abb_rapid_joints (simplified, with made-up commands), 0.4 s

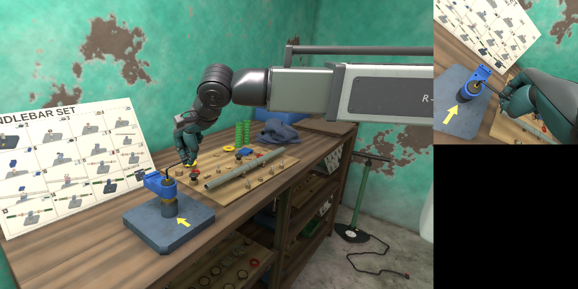R joints -46 90 82 -29 -65 43, 551 412 160, 1 -11 -99, 99 13 -1, 0, tips 15 43 120, 24 54 121, 6 53 121, -8 29 64, -17 31 57. Torso joints 687. Base. Camera 16 683 433, 78 -52 -36, -55 -84 2
MoveAbsJ [-45.7,89.5,82.1,-28.7,-65.0,42.7], v10, fine, tool0;
g_MoveTo 0.0;
Set_thumb [15.3,43.2,120.2];
Set_index [23.8,54.0,120.6];
Set_middle [5.6,52.6,121.3];
Set_ring [-7.8,28.8,64.0];
Set_little [-17.3,30.6,56.8];
Set_torso [686.9];
Set_base [0.0,0.0,0.0];

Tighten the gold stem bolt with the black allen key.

MoveAbsJ [-48.7,89.6,93.5,-34.1,-74.2,57.7], v150, fine, tool0;
Set_thumb [15.3,49.2,117.2];
Set_index [21.8,48.0,118.6];
Set_middle [5.6,50.6,120.3];
Set_ring [-8.2,29.2,62.8];
Set_little [-16.3,30.7,58.2];
Set_base [-0.1,0.1,0.0];
